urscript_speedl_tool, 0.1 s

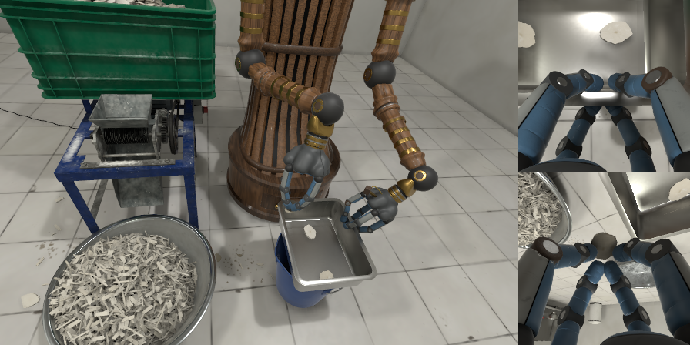R 158 568 490, -19 90 -40, 46 -28 -84, 15, tips 0 -25 179, 27 3 179, 2 9 178, -9 -2 178. L 407 739 563, -59 80 -8, -66 -42 62, 17, tips 0 21 178, 16 2 178, -2 -15 177, -15 -2 177. Camera 1088, 7 68 73, 99 -10 0

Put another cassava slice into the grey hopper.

speedl(in_tool([-0.152, -0.018, -0.068, 0.21, -0.28, 0.64]), a=5) # right
rq_move(254) # right
set_thumb([0.000, 0.000, 0.000]) # right
set_index([0.000, 0.000, 0.000]) # right
set_middle([0.000, 0.000, 0.000]) # right
set_ring([0.000, 0.000, 0.000]) # right
speedl(in_tool([0.000, 0.000, 0.000, 0.00, 0.00, 0.00]), a=5) # left
rq_move(252) # left
set_thumb([0.000, 0.000, 0.000]) # left
set_index([0.000, 0.000, 0.000]) # left
set_middle([0.000, 0.000, 0.000]) # left
set_ring([0.000, 0.000, 0.000]) # left
